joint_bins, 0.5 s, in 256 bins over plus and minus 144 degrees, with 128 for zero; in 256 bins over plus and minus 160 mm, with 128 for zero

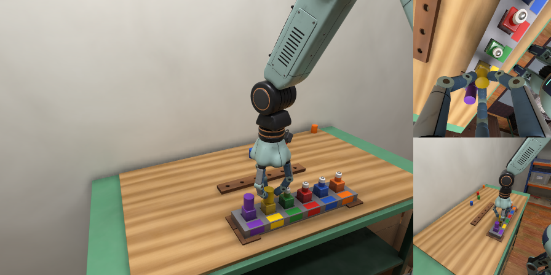R joints -13 19 127 -3 29 -163, 372 88 960, 1 -1 -100, -100 2 -1, 24, tips 0 -20 147, 17 10 148, -17 10 147. Torso joints 316. Base. Camera -115 401 1376, 87 -27 -42, -33 -94 -6

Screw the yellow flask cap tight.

128 128 128 128 128 170 9 128 145 119 108 117 113 147 117 114 128 128 128 128
